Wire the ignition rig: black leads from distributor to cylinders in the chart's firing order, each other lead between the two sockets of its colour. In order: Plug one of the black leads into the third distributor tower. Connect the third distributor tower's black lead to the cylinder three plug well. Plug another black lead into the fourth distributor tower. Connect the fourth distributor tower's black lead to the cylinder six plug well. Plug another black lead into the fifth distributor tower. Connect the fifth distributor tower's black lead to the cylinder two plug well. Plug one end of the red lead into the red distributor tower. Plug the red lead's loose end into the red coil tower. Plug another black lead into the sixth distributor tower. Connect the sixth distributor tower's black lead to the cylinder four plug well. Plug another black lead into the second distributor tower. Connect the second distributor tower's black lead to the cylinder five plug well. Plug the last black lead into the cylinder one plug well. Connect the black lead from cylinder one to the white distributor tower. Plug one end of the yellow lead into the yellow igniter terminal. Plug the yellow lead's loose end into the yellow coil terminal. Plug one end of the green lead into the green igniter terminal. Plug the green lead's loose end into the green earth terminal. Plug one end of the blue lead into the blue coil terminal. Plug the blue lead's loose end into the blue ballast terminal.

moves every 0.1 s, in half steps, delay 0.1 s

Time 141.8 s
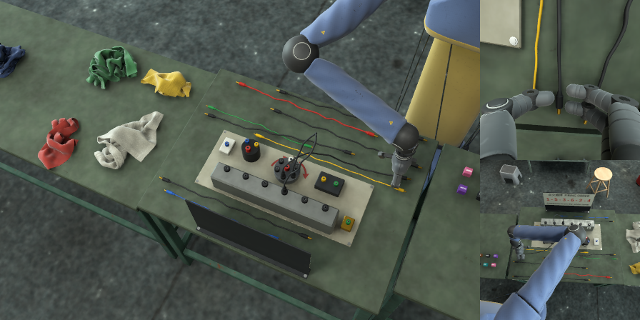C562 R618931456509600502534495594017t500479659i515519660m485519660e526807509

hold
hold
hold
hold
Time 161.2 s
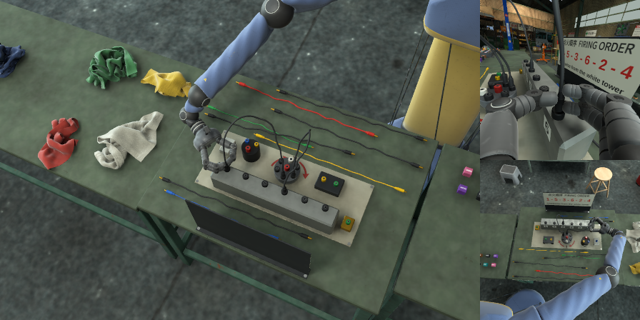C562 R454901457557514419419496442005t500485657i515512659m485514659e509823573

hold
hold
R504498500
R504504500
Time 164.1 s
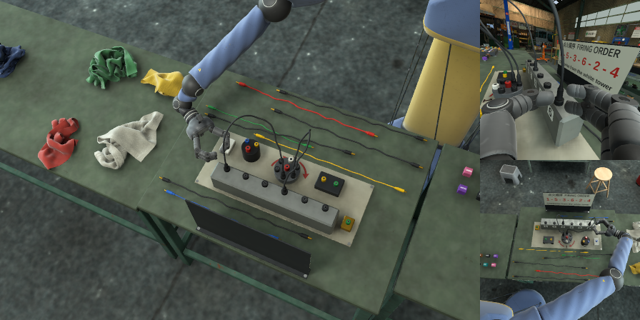C562 R446896472556516419419491442017t500480659i515519660m485519660e507818581

R506482591490492539500
R521484595486488549500e485444593
R536488600486484558500e490436589
R545492600486478565500e498426592
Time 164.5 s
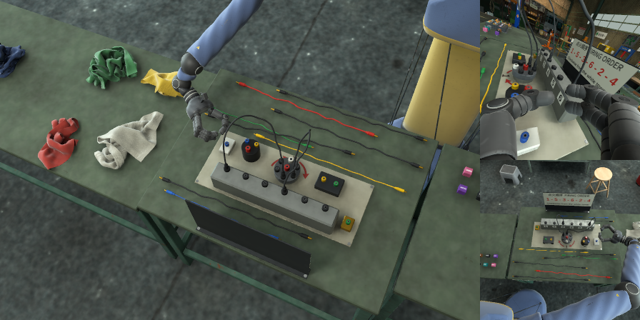C562 R449894492555528421433459438017t500480659i515519660m485519660e504804605

R557496598486472569500e500420593
R562498585487470566500
R568502563487468562500m500501500
R569504545488466559500
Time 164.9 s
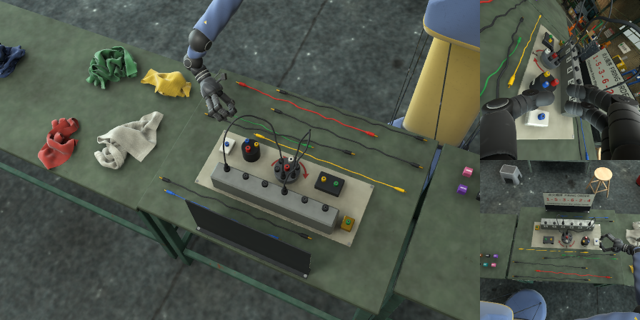C562 R461894510551547428476428435017t500480659i515519660m485519660e506785627

R574506527489462557500
R584508519490458559500
R590510507490454559500
R591510500491452556500
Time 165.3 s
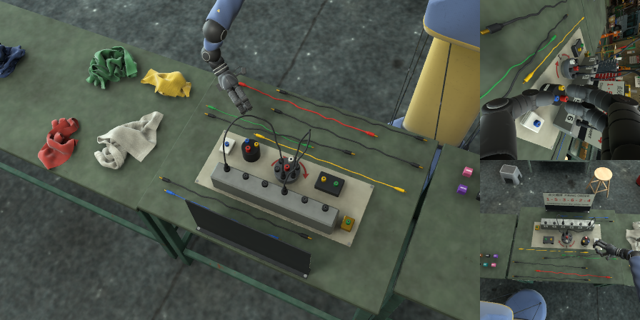C562 R478897515546563438529423443017t500480659i515519660m485519660e509777638

R596510492492450553500
R598512485494448552500
R599512478495446550500
R600514475495444545500
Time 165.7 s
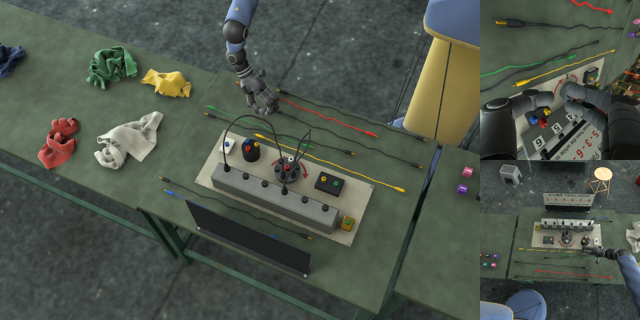C562 R499901512539578451575442468017t500480659i515519660m485519660e510775640

R604516469497440545500
R606516464500440541500e480506448
R605516462501438539500e474506428
R605516462502436536500
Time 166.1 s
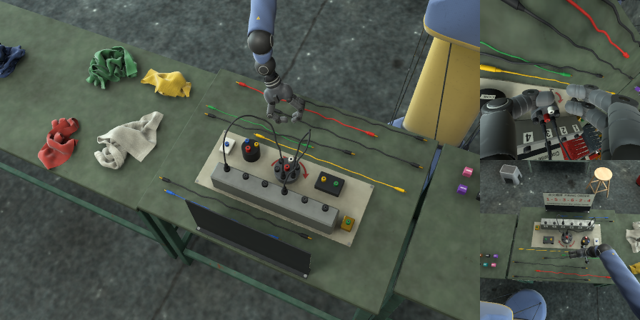C562 R521906505531589466595471509017t500480659i515519660m485519660e506777630

R607520461503436533500
R607522461506436530500
R604522463507434527500
R602524463508434525500
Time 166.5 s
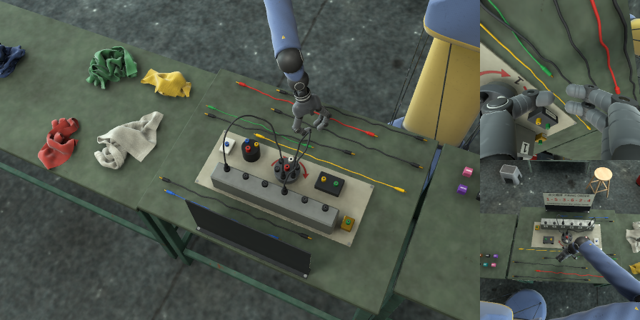C562 R544911496521596483583492555017t500480659i515519660m485519660e500781605

R600528464511438521500
R595530464512438519500e504556355
R584538469511444515500e515572376
R565552479508458509500e519562401
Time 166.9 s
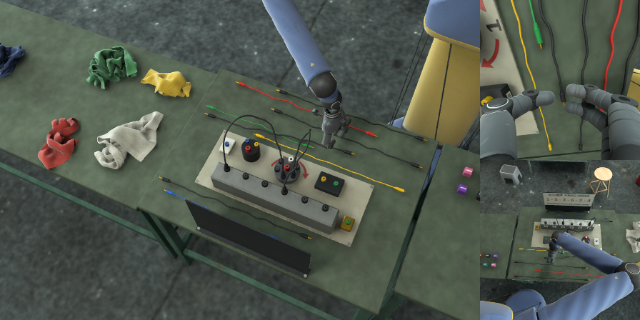C562 R564919489511599498550496586017t500480659i515519660m485519660e500792575

R541556489507474506500
R516550497
R504534500500498500500
hold
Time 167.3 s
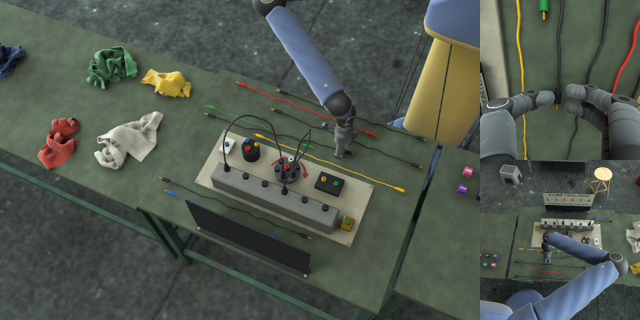C562 R569931487509600503540494592017t500480659i515519660m485519660e503800564

hold
hold
hold
hold
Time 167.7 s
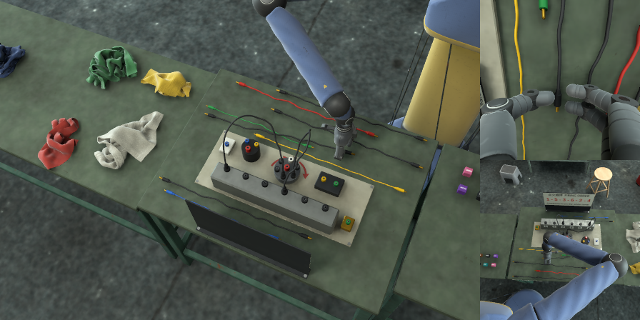C562 R569931487509600502540494592017t500480659i515519660m485519660e503800564

R502498499
R499500498
hold
hold
hold
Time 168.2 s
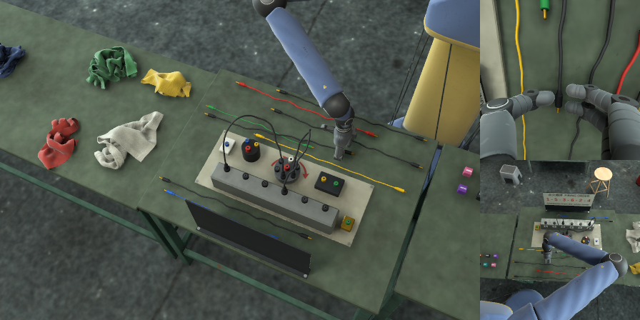C562 R568931487509600502540494592017t500480659i515519660m485519660e503800564

R504498500
R506500499501500502500
R506504499
R506504498
R506504499
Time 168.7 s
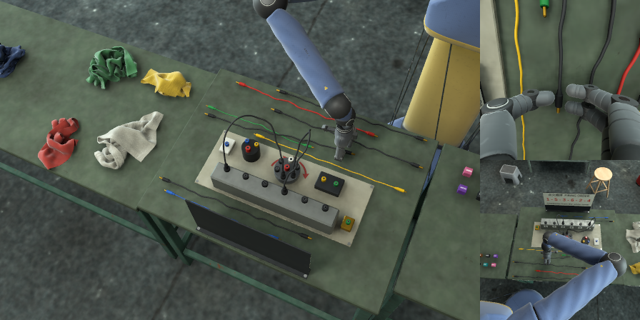C562 R569932487509600503540494592017t500480659i515519660m485519660e504801563

R508504499498498501500
R508504499
R508504499
R510506498
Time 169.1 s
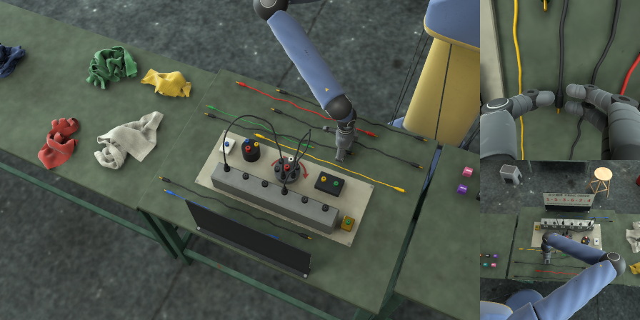C562 R570934486508600502539495592017t500480659i515519660m485519660e504802562

R510506498
R508506499
R509506501
R509504501
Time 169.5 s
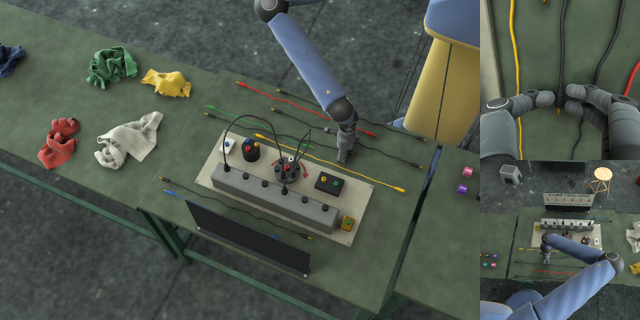C562 R572936486508600502539495592017t500480659i515519660m485519660e505803561

R508504499
R508504499
R503498501
R501496502
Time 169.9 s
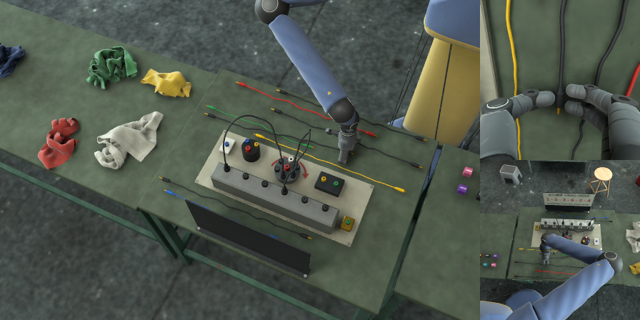C562 R572936485508600502539495592017t500480658i515519660m485519660e505804560

hold
hold
Rt500499500
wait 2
R503498501
R503500501
hold
R503500501
Rt500500501
hold
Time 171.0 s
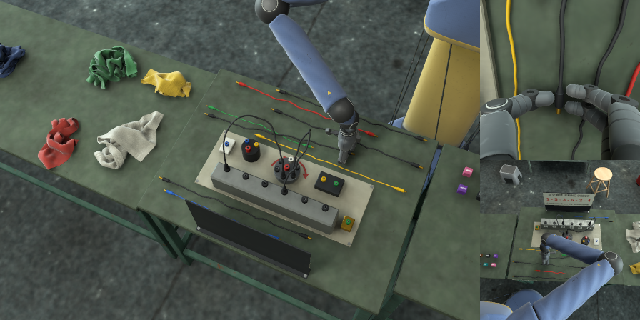C562 R572936485508600502539495592017t500480658i515519660m485519660e505804561

Rt500501501m500499500
Rt500505500i500495500m500495500
R503498501
Ri500495500m500495500
Rt500498500i500495500m500500499
Rt500501499i500499499m500498499
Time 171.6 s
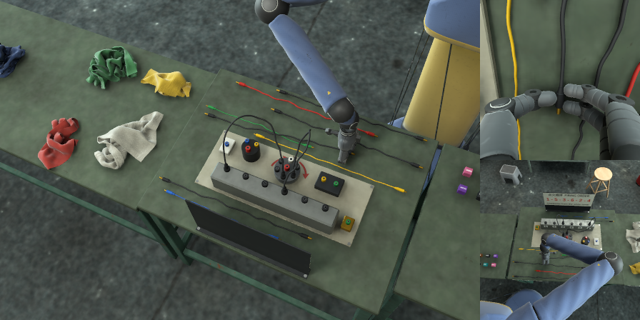C562 R572936486508600502539495592010t500483659i515514660m485516661e505804561

R503498501t500504497i500497498m500496497
Rt500508496i500496497m500494497
Rt500505497i500497498m500496498
Rt500505498i500496498m500495498
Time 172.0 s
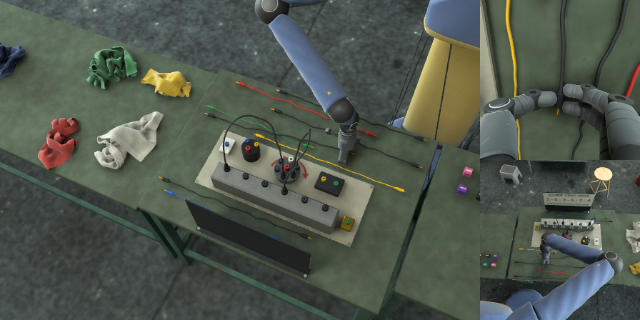C562 R572936486508600502539495592008t500484657i515514659m485515659e505804561

hold
hold
R503482501i500495498
R503460501496500502500
